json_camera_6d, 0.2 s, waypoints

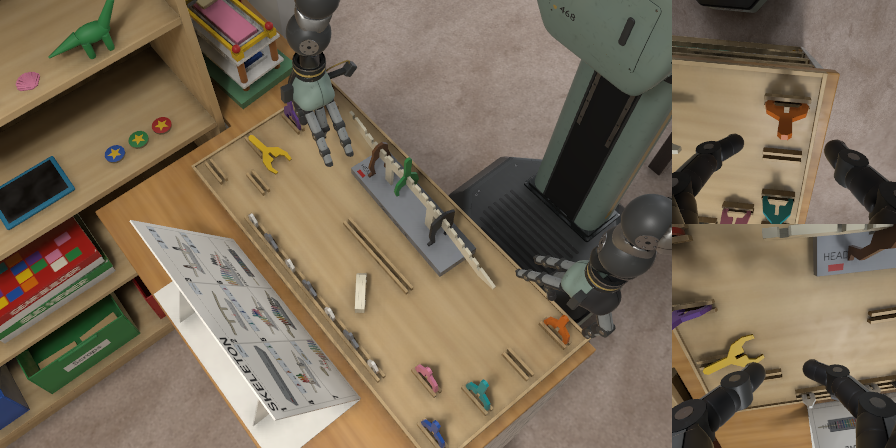R -51 -192 1351, -2 55 83, 55 70 -45, 30, tips 0 -25 145, 23 103 129, 0 23 147, -23 103 129. L 404 152 1184, -4 49 87, 61 70 -36, 66, tips 0 43 145, 23 -102 130, 0 -41 147, -23 -102 129. Base. Camera 1258, -5 -47 -88
{"right": {"position": [-0.051, -0.192, 1.351], "rotation": [0.836, -0.447, 0.318, 0.549, 0.701, -0.455], "gripper": 0.030, "thumb": [0.000, -0.025, 0.145], "index": [0.023, 0.103, 0.129], "middle": [0.000, 0.023, 0.147], "ring": [-0.023, 0.103, 0.129]}, "left": {"position": [0.404, 0.152, 1.184], "rotation": [0.790, -0.517, 0.329, 0.611, 0.704, -0.361], "gripper": 0.066, "thumb": [0.000, 0.043, 0.145], "index": [0.023, -0.102, 0.130], "middle": [0.000, -0.041, 0.147], "ring": [-0.023, -0.102, 0.129]}, "base": [0.000, 0.000, 0.000]}

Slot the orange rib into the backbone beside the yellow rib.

{"right": {"position": [-0.075, -0.196, 1.367], "rotation": [0.954, -0.230, 0.191, 0.296, 0.815, -0.497], "gripper": 0.030, "thumb": [0.000, -0.024, 0.145], "index": [0.023, 0.103, 0.128], "middle": [0.000, 0.024, 0.146], "ring": [-0.023, 0.102, 0.129]}, "left": {"position": [0.403, 0.152, 1.184], "rotation": [0.790, -0.517, 0.329, 0.611, 0.704, -0.360], "gripper": 0.067, "thumb": [0.000, 0.043, 0.145], "index": [0.023, -0.102, 0.130], "middle": [0.000, -0.041, 0.147], "ring": [-0.023, -0.103, 0.129]}, "base": [0.000, 0.000, 0.000]}
